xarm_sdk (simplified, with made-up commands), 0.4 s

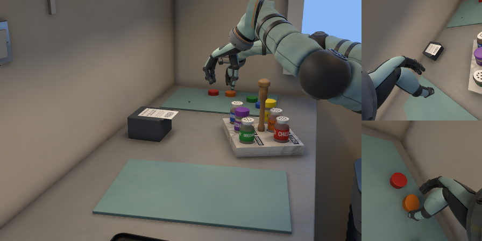R 672 -506 54, 0 0 -100, 37 -93 0, 58, tips 12 4 104, 20 75 105, 5 75 105. L 583 120 239, 1 0 -100, -97 26 -1, 47, tips 13 -10 104, 20 -69 105, 6 -69 106. Base. Camera 370 1195 530, 27 -90 -35, -96 -29 -1
right.set_servo_cartesian([671.5, -506.0, 54.1, -180.0, 0.1, 21.8])
right.set_gripper_position(617)
right.move_thumb(12.3, 3.6, 104.1)
right.move_index(19.7, 74.6, 105.1)
right.move_middle(5.3, 74.8, 105.4)
left.set_servo_cartesian([583.0, 119.7, 239.3, -179.2, -0.1, -105.2])
left.set_gripper_position(492)
left.move_thumb(12.6, -9.8, 104.4)
left.move_index(20.5, -68.7, 105.1)
left.move_middle(5.8, -69.4, 105.5)
base.move(0.0, 0.0, 0.0)

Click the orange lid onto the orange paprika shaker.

right.set_servo_cartesian([670.5, -507.0, 26.3, -180.0, 0.1, 21.8])
right.set_gripper_position(621)
right.move_thumb(12.8, 3.7, 103.8)
right.move_index(19.4, 74.9, 104.7)
right.move_middle(4.7, 74.5, 104.7)
left.set_servo_cartesian([583.1, 119.8, 239.2, -179.2, -0.1, -105.1])
left.set_gripper_position(495)
left.move_thumb(12.6, -9.7, 104.4)
left.move_index(20.4, -68.4, 105.1)
left.move_middle(5.8, -69.8, 105.5)
